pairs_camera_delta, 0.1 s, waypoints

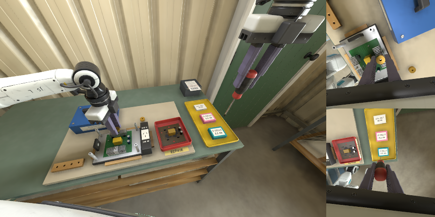R 257 -81 347, 0 71 71, 100 4 -4, 29. L -209 91 484, 0 71 71, 8 -71 70, 26. Base. Head 8 45. Camera 497, 0 -71 -71

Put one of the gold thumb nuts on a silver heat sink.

R: position x=+0 y=+0 z=-1 rotation rx=+0.0 ry=-0.1 rz=-0.1 grip=-29 | L: position x=+0 y=+3 z=+3 rotation rx=+0.0 ry=+5.3 rz=+4.6 grip=-26 | base forward=+0 left=+0 turn_left=+0.0
